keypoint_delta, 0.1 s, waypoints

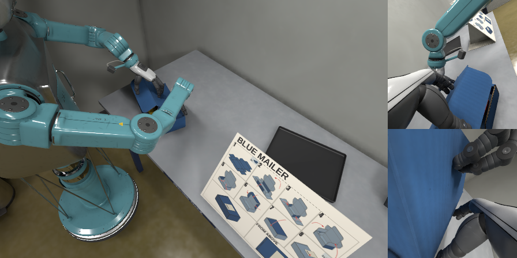R -52 775 758, 19 98 8, -40 0 92, 96, tips 15 -10 124, 21 102 125, 4 104 126. L -185 671 722, -3 99 -10, -99 -2 12, 78, tips 15 0 125, 21 -93 126, 4 -92 125. Base. Camera 1622, 1 79 62, 100 -1 0

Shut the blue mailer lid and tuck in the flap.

R494502498t500500500i500502500m500500500 L488520502527509496517491497t500499500i500501501m500500500 B501500500
